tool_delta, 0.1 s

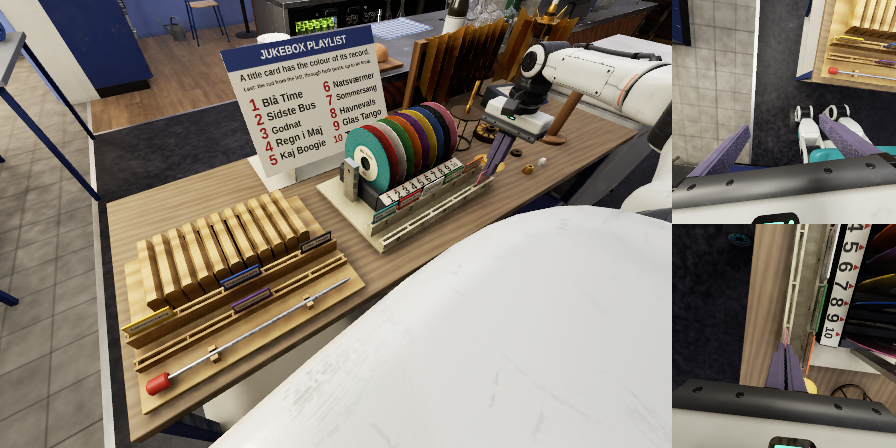R 401 445 580, 0 100 0, -57 0 82, 2. L -343 237 -109, 0 100 0, 68 0 74, 128. Base. Head -41 49. Camera 1299, 0 75 66, 100 0 0

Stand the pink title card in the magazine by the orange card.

R499501503500500499498 L500500500 B500500500 E500499
